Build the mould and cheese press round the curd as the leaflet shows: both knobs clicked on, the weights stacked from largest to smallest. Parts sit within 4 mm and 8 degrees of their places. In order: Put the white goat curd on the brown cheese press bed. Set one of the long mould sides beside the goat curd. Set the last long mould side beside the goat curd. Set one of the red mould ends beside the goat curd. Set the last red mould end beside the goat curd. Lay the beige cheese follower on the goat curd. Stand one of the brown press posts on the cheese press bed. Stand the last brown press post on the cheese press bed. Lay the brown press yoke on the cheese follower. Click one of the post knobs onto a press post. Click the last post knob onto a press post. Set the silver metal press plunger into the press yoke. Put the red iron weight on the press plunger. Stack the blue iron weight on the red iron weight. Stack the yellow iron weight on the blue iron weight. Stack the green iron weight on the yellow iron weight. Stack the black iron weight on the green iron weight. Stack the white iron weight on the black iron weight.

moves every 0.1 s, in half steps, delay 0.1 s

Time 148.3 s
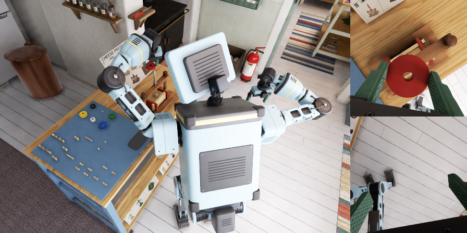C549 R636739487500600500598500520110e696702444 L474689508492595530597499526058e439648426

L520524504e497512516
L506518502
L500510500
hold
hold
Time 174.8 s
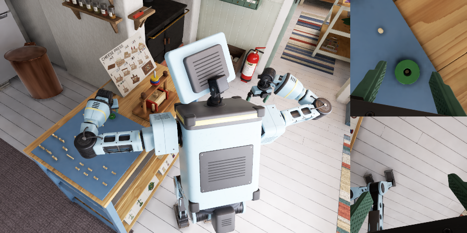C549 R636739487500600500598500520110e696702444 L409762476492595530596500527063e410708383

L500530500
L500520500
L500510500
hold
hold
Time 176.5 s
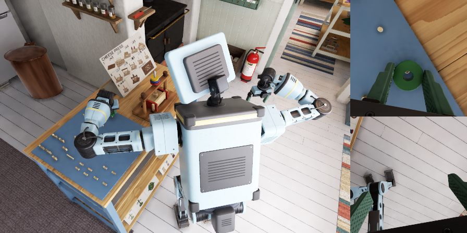C549 R636739487500600500598500520110e696702444 L410756476492595530596499527040e410707383

L528402513
L537406516
L544412520
L553418525e505436537
L560424529e511432541
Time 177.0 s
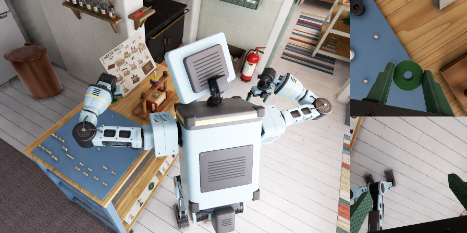C549 R636739487500600500598500520110e696702444 L419730481492595530596500527040e411691391

L568434531e516426543
L571436534e522426544
L577442536
L579446537
L579448537
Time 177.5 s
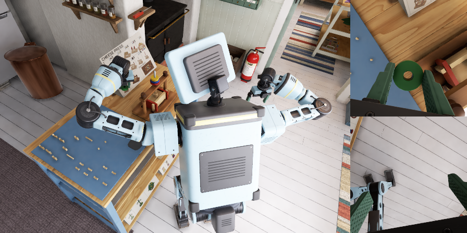C549 R636739487500600500598500520110e696702444 L438713490492595530596500527040e417670404

L579446535
L579446537501502498500
L579448537
L577450536
L574450533e549458546
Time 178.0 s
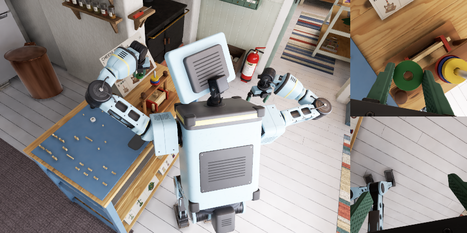C549 R636739487500600500598500520110e696702444 L460698500493595530596499526040e430654418

L565456528e544468541
L553470525
L542492519
L531510514e511502524
L518520510e498514520
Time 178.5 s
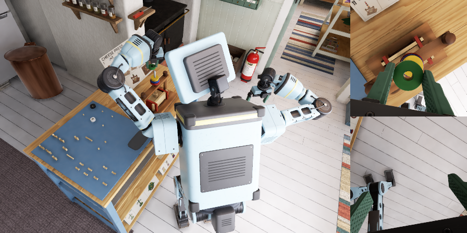C549 R636739487500600500598500520110e696702444 L475691507493595530596499526040e439649427

L505520504e492516512
L500512500e493512504
hold
hold
hold
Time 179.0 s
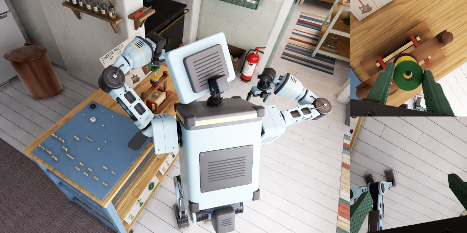C549 R636739487500600500598500520110e696702444 L476694508493595530596499526040e438651429

L502508501
L502518501
L500522500
L500526500
L498536499
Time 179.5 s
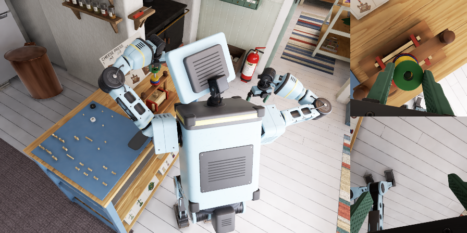C549 R636739487500600500598500520110e696702444 L477699508493595530596499526040e437652429

L498544499
L498542499
L500536500
L500520500
hold
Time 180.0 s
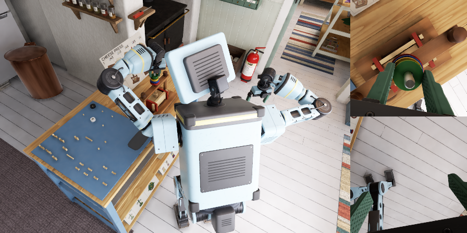C549 R636739487500600500598500520110e696702444 L476708508493595530596499526040e435655430

hold
L500500500500500500514
hold
hold
hold
hold
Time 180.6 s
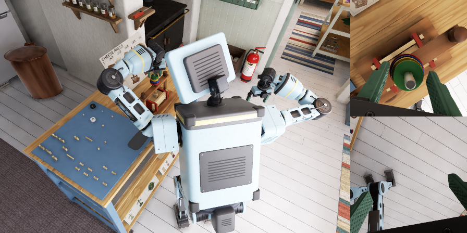C549 R636739487500600500598500520110e696702444 L476709508493595530596499526054e435655430

hold
hold
hold
L500476500
L500448500
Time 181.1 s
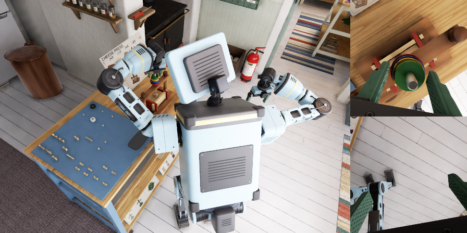C549 R636739487500600500598500520110e696702444 L476707508493595530596499526054e436655430

L494428498
L480426498
L453448496
L431478494e470518476
L419512492e458534474
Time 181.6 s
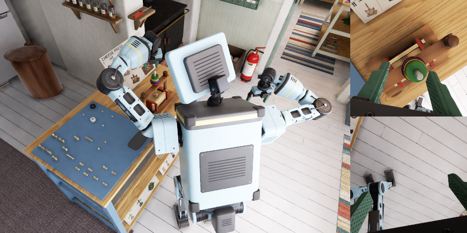C549 R636739487500600500598500520110e696702444 L467692507493595530596499526054e434653425

L417538491
L417552491
L417556491
L414556493
L412556492
